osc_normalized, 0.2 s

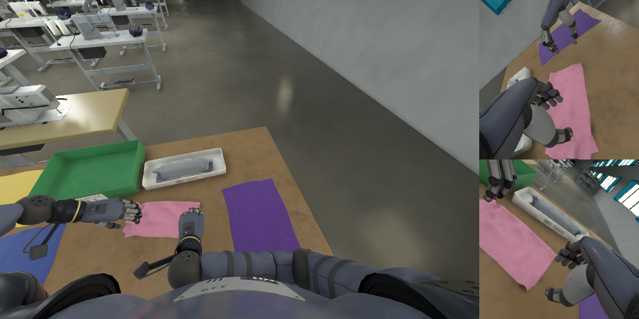R 282 171 92, 19 9 -98, 96 21 20, 48, tips 15 15 124, 21 79 125, 4 79 125, -12 79 122, -27 81 109. L 293 393 108, 2 -4 -100, -31 95 -5, 49, tips 15 -15 124, 21 -79 125, 4 -79 125, -13 -79 122, -27 -81 110. Base. Head 0 52. Camera 125 -1 685, 61 0 -79, 0 -100 0

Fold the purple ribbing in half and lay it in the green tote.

[0.000, 0.000, 0.000, 0.000, 0.000, 0.000, -0.02, 0.000, 0.000, 0.000, 0.000, 0.000, 0.000, 0.000, 0.000, 0.000, 0.000, 0.000, 0.000, 0.000, 0.000, 0.000, 0.000, 0.000, 0.000, 0.000, 0.000, 0.000, -0.02, 0.000, 0.000, 0.000, 0.000, 0.000, 0.000, 0.000, 0.000, 0.000, 0.000, 0.000, 0.000, 0.000, 0.000, 0.000, 0.000, 0.000, 0.000, 0.000, 0.000]
